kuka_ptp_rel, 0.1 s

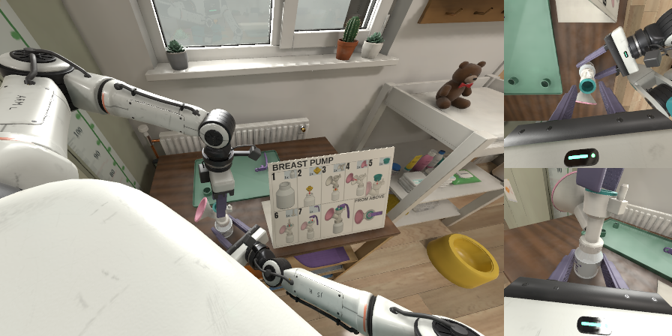R joints 51 -9 -119 68 -67 -15 -50, 304 316 31, 13 92 -36, 99 -13 0, 59. L joints 107 71 -122 131 88 -82 26, 302 308 173, -11 7 -99, -54 -84 0, 54. Torso joints 370. Base. Head 38 46. Camera 133 49 630, 55 43 -72, 62 -79 0

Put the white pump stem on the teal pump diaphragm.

R: GRIP(48.8)
L: PTP_REL {A1 1.04, A2 0.37, A3 0.91, A4 0.16, A5 1.36, A6 -1.35, A7 -0.35}
